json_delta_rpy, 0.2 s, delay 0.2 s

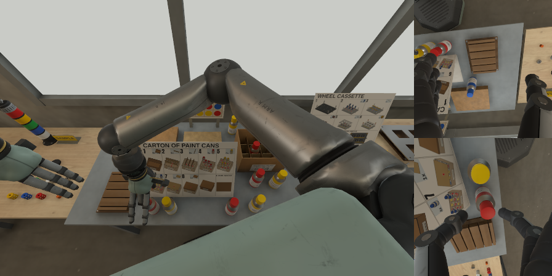R 384 114 202, -9 4 -100, -89 44 9, 46, tips 0 -33 145, 23 102 129, 0 31 147, -23 102 129. L 440 341 374, -1 0 -100, 50 86 -1, 126, tips 0 76 145, 23 -74 147, 0 -74 147, -23 -74 147. Base. Camera 126 -22 804, 57 -21 -79, -34 -94 0

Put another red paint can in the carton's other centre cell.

{"right": {"position": {"x": -0.2, "y": 2.5, "z": -0.3}, "rotation": {"roll": 0.0, "pitch": 0.0, "yaw": -0.2}, "grip": 0.37}, "left": {"position": {"x": -0.1, "y": -0.3, "z": 0.1}}}
